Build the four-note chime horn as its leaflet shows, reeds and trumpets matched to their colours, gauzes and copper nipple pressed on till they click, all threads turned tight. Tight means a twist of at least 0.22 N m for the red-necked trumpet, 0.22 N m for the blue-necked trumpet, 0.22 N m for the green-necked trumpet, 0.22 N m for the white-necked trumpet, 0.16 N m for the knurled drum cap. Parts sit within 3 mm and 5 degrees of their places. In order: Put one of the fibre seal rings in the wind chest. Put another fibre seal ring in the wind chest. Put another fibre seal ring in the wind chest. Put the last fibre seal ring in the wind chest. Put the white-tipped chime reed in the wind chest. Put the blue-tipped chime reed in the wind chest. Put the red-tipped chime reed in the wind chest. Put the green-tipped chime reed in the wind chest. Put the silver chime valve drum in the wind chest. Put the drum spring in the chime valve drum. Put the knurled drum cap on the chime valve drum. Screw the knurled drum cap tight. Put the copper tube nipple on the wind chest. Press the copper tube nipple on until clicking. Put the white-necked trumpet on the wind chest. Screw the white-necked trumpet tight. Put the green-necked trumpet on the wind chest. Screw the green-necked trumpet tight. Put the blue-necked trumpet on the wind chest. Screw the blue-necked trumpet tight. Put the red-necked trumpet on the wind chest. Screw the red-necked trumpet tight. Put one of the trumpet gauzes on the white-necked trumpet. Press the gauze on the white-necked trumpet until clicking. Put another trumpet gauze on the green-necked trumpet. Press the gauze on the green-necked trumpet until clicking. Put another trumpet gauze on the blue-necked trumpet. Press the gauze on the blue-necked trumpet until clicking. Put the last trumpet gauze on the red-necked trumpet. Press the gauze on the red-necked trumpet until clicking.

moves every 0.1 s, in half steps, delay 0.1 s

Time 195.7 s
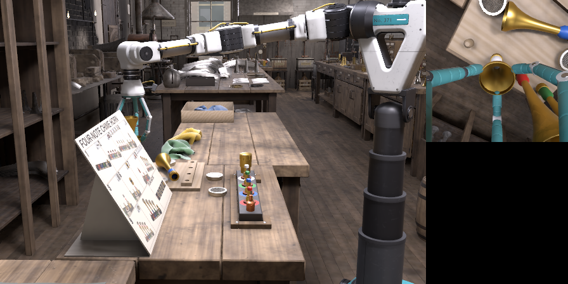C513 R434583647500600500503500400049t500469699i527517699m474515699e520499683

hold
R506496502
Ri475483491
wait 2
R506472502
R506444502
R506408502e494464498
R507388500e497454500
R515376496500492500500
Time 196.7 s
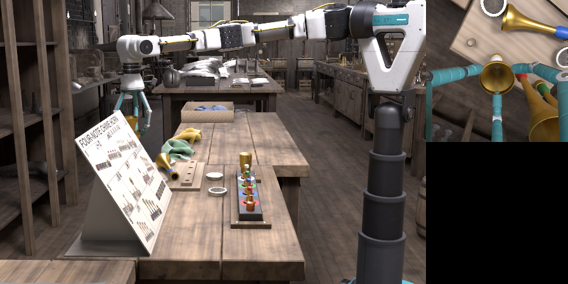C513 R434576647500600500503500400049t500469699i527516699m474515699e520496685

R528380488500482500500
R559406475500454500500
R588436461500430500500
R611462453500410500500
R619474449500402500500
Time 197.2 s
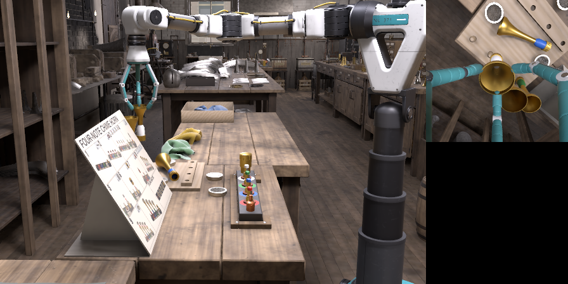C513 R442554644500600500526500403049t500469699i527516699m474515699e521488694

R621484446498400499500
R621488446500400497500e512496535
R621494446500400497500e509494526
R620496447500400497500
R619498444500398497500
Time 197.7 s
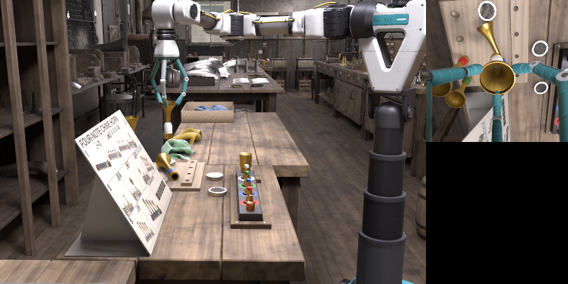C513 R468550632500600500585500447049t500469699i527516699m474515699e524487705

R620500447500400497500
R618502446500400497500
R620504447500400497500
R620508447500400497500
R620510447498400499500e494504484
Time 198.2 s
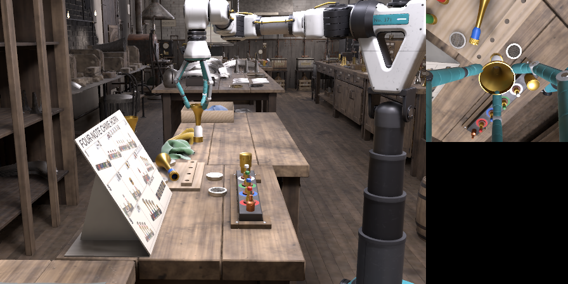C513 R494551621501600500598499522049t500469699i527516699m474515699e525488706

R618514446498402499500e491500474
R617518445501402498500i475482491m526485491
R613526447501406498500
R604532453501412498500
R579540467500436497500
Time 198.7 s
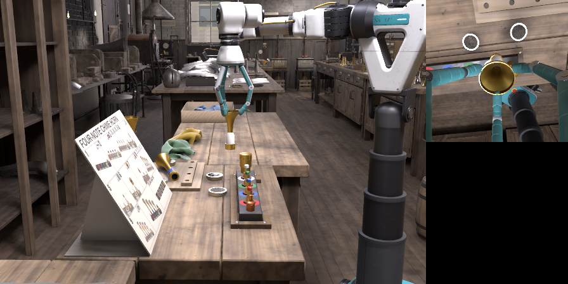C513 R519555609501600501556498583049t500468699i528515699m475515699e522489699

R551540479498460499500
R526530491498482499500
hold
hold
Ri474484491
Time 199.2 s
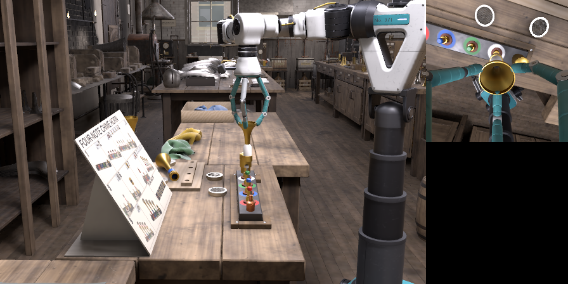C513 R530563604502600501527498596049t500468699i528515699m475515699e521493694

hold
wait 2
R500496500
hold
R500498500
hold
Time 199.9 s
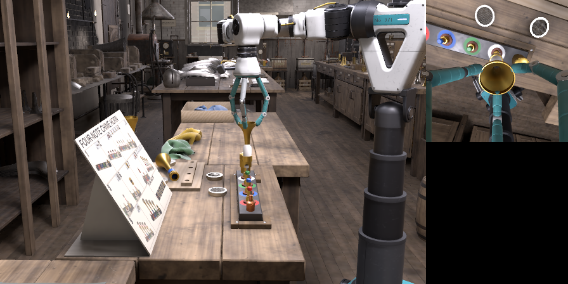C513 R529563604502600501528498596049t500468699i528515699m475515699e521493695

Rm525484491
hold
hold
R506500499500500503500
R506506499
R506518499500500503500
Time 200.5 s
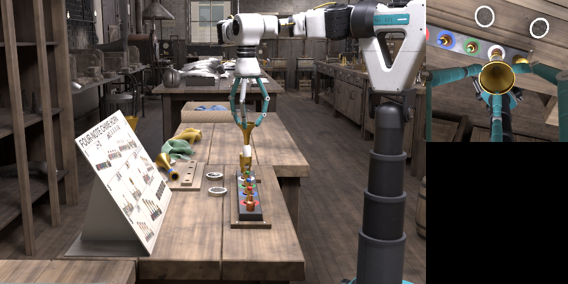C513 R529564604501600501528498596049t500468699i527515699m474515699e521493694

R504528501
R504532501
R504532501
R503520500
R503510500
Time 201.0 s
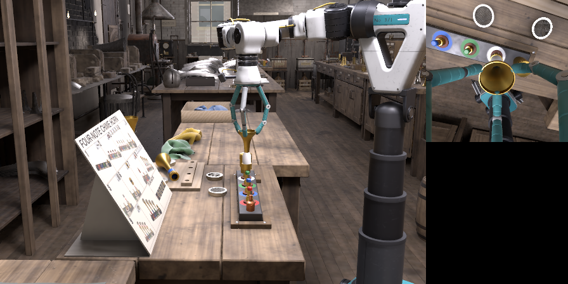C513 R529570604500600502528498596049t500468699i527516699m474515699e522495694

hold
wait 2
R503498500
R504502501
R504504501
R504504501
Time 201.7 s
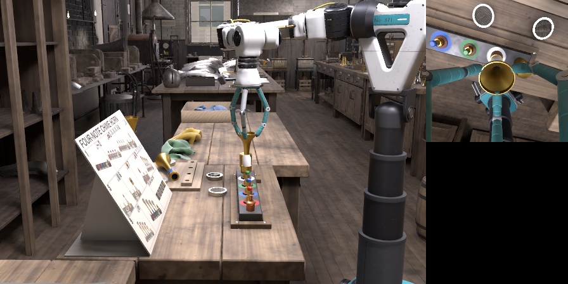C513 R529571604500600501528499596049t500468699i527516699m474515699e522496694

R503504500
R503504500
R503504500
R503504500
R504504501
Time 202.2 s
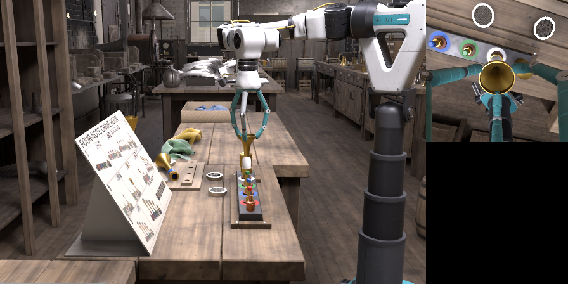C513 R529573604500600501528499596049t500468699i527516699m474515699e522497694

R504504501
hold
hold
R503498500
hold
hold
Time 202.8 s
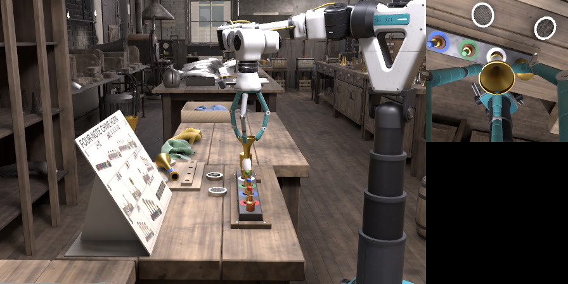C513 R529574604500600501528499596049t500468699i527516699m474515699e522497694

R503500500
R503504500500508500500
R503504500500548500500
R503502500500594500500e502502504
R504500498500628500500m524483491
R504500498500640500500
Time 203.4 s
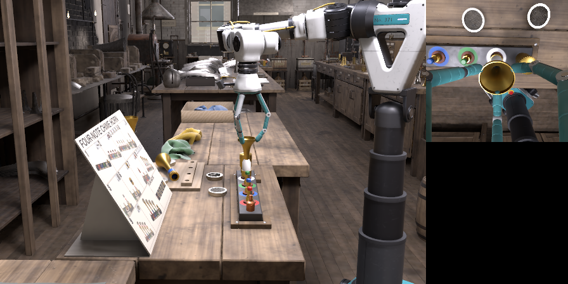C513 R529575604501600501559498581049t500468699i528515699m475515699e522498694

R503500500500644500500
R503500500500644500500e502500511
R503500500500644500500
R503500500500644500500
R503500500500644500500
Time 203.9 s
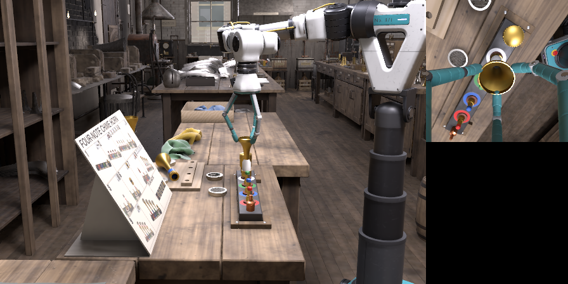C513 R529575604501600500599499486049t500468699i528515699m475515699e522498695

R502500501500644500500
R502500501500644500500
R503500502500644500500e504502512
R503500502500644500500
R503500502500644500500
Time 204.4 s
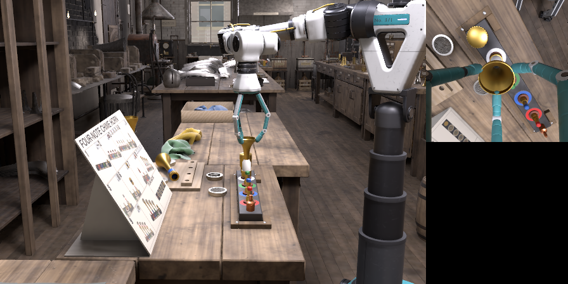C513 R529575604501600499533499406049t500468699i527515699m474514699e523500696

R503500502500644500500
R503500502500642500500e503506507
R506500502500642500500
R506500502500644500500
R506500502498644499500e503504507
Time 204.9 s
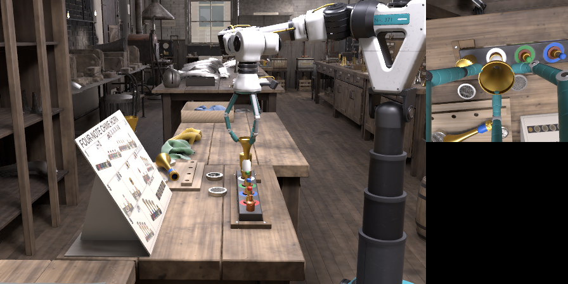C513 R529575604499600499432499427049t500468698i527515699m474515699e523501696

R506500502500644500500
R506500502500644500500
R507500500500644500500
R506500499500644500500e500502503
R506500499500634500500
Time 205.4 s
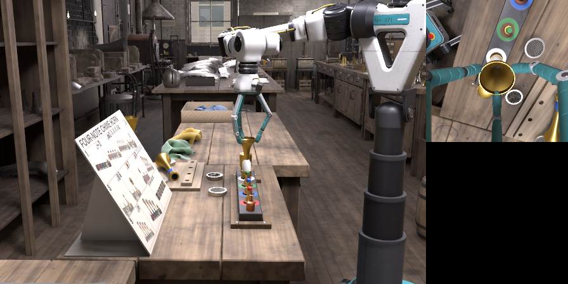C513 R529575604499600500404499528049t500468698i528515699m474515699e523503695

R506500499500594500500
R506500499500548500500
hold
hold
hold
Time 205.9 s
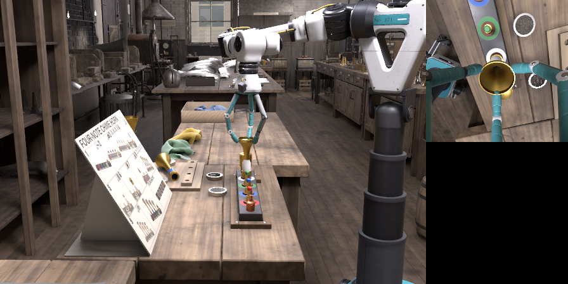C513 R529576604499600501431498572049t500468698i528515699m474515699e523504695

Rt501515497i480488494m518487494
Rt500505499i493496498m506496498
Rt500499500i501500500m499500500
Ri501500500m499500500
Rt500498500i501500500m499500500
Rt500497500i501500500m498500500
Rt500496500i503501500m497501500
Rt500498500m497501500
Ri502501500
Ri501501500m497502500
R502498501499492502500t500499500
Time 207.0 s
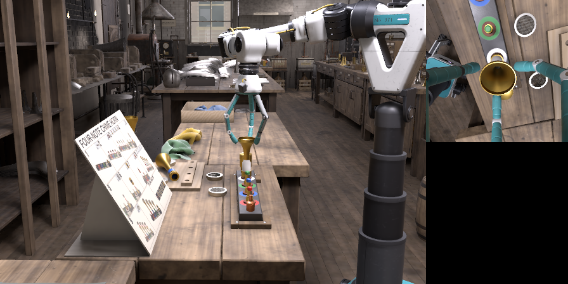C513 R529576604499600501431499572060t500463698i533518699m469517699e523504695

R503496500499452502500t500499501
R503496500500404500500t500498501
R503496500500370500500
R503496500500356500500
R503496500499354502500e501486513
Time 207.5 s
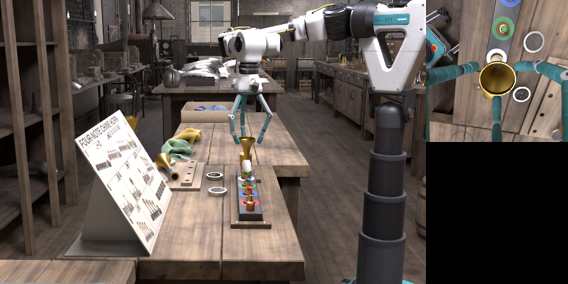C513 R529576604499600500403499523064t500462699i533518699m467519699e523503695

R503494500499352502500
R503494500500354503500
R504496501502354501500
R503498500502354501500
R503498500500352500500e500488510
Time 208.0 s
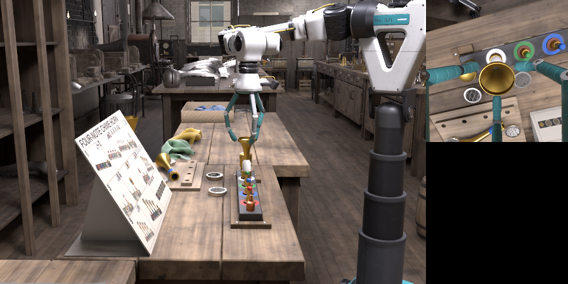C513 R529575604499600498436498423064t500461699i533518699m467519699e523501696

R503496500499352502500
R502496501499354502500
R504498501500354503500
R503498500500354503500
R503498500500352503500e499490502
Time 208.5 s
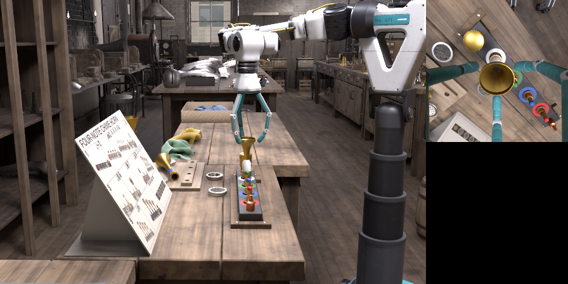C513 R529575604501600498542498409064t500461699i533518699m467519699e523500697

R503496500500352503500
R503496500500354503500
R503498500500354503500
R503498500500354503500
R503498500500354503500e499492502
